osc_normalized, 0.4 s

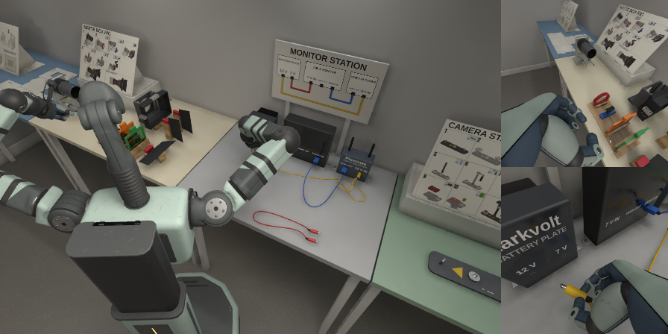R 563 -341 64, 60 37 -71, 0 -89 -46, 2, tips 14 27 90, 15 47 92, 6 38 53, -9 36 47. L 472 333 314, 44 -60 -67, -54 -77 33, 11, tips 15 -23 91, 15 -56 92, 5 -37 62, -8 -33 56. Base. Camera -449 -289 955, 70 -3 -71, -3 -100 1

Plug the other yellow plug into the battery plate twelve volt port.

[0.085, 0.159, -0.055, 0.190, 0.077, -0.393, 1.00, 0.000, 0.000, 0.000, 0.000, 0.000, 0.000, 0.000, 0.000, 0.000, 0.000, 0.000, 0.000, 0.000, 0.002, -0.001, 0.000, 0.000, 0.000, 0.72, 0.000, 0.000, 0.000, 0.000, 0.000, 0.000, 0.000, 0.000, 0.000, 0.000, 0.000, 0.000, 0.000, 0.000, 0.000]
